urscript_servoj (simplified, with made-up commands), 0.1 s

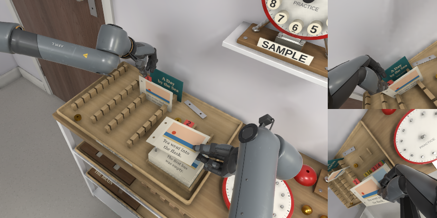R joints 40 51 -32 82 101 -84 93, 594 -174 143, -26 94 -23, 22 -17 -96, 0, tips 17 39 123, 24 53 125, 6 51 124, -13 42 56. L joints 68 50 -77 89 39 -59 76, 722 147 156, 10 1 -99, -99 -11 -10, 12, tips 17 -33 124, 25 -61 125, 6 -61 125, -13 -40 67. Torso joints 637. Base. Camera 252 -339 727, 50 43 -75, 67 -74 2
right: servoj([0.6937, 0.8949, -0.5607, 1.4323, 1.7624, -1.4579, 1.6237])
right: rq_move(255)
right: set_thumb([0.017, 0.039, 0.123])
right: set_index([0.024, 0.053, 0.125])
right: set_middle([0.006, 0.051, 0.124])
right: set_ring([-0.013, 0.042, 0.056])
left: servoj([1.1792, 0.8758, -1.3430, 1.5497, 0.6777, -1.0272, 1.3306])
left: rq_move(223)
left: set_thumb([0.017, -0.033, 0.124])
left: set_index([0.025, -0.061, 0.125])
left: set_middle([0.006, -0.061, 0.125])
left: set_ring([-0.013, -0.040, 0.067])
set_torso([0.637])
set_base([0.000, 0.000, 0.0000])

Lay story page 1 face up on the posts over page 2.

right: servoj([0.7247, 0.8724, -0.5897, 1.3505, 1.7665, -1.5166, 1.6251])
right: set_thumb([0.021, 0.069, 0.108])
right: set_index([0.022, 0.034, 0.116])
right: set_middle([0.006, 0.038, 0.116])
left: servoj([1.1800, 0.8764, -1.3425, 1.5512, 0.6786, -1.0290, 1.3304])
set_base([0.000, 0.000, 0.0001])
